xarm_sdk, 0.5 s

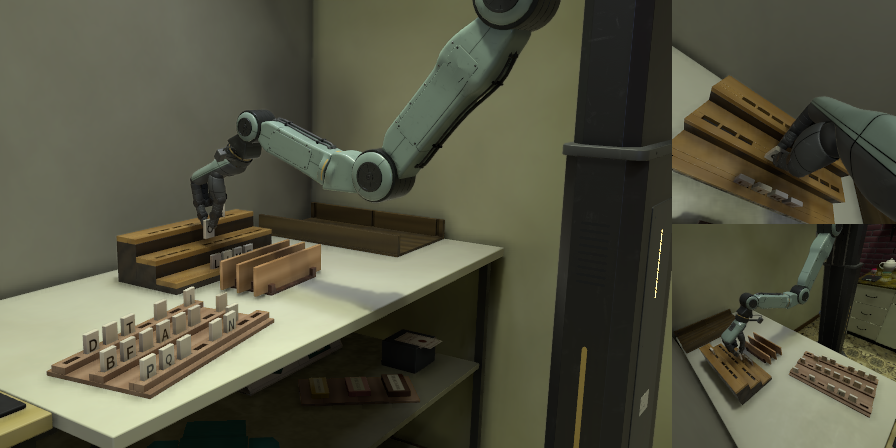R 801 18 132, 5 0 -100, 100 0 5, 0, tips 20 44 149, 22 66 151, 8 53 78, -14 51 69. Base. Camera -456 1198 477, 59 -78 -20, -80 -60 1
arm.set_servo_cartesian([800.9, 17.6, 131.7, 177.0, 0.0, 90.0])
arm.set_gripper_position(0)
arm.move_thumb(19.6, 43.9, 148.7)
arm.move_index(21.8, 66.3, 150.8)
arm.move_middle(7.9, 53.3, 78.3)
arm.move_ring(-13.6, 50.8, 69.3)
base.move(0.0, 0.0, 0.0)

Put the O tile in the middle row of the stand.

arm.set_servo_cartesian([825.7, -35.0, 117.1, 176.9, -0.1, 89.2])
arm.set_gripper_position(4)
arm.move_thumb(20.6, 51.5, 146.8)
arm.move_index(22.9, 58.6, 148.5)
arm.move_middle(7.8, 52.7, 78.9)
arm.move_ring(-13.5, 50.8, 69.3)
